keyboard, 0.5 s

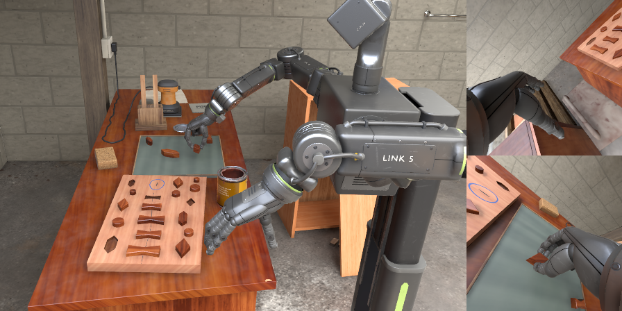R -96 641 1369, 0 100 1, -99 -1 16, 17, tips 13 23 105, 20 53 106, 5 54 105, -8 34 48, -18 34 43. L 33 448 595, 0 100 0, 100 0 1, 81, tips 13 10 103, 18 -89 104, 3 -90 105, -11 -90 102, -24 -88 86. Base. Camera 720, 2 44 90, 100 -4 0

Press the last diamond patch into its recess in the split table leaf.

R> d2 f1 s118 k1 e8 x15
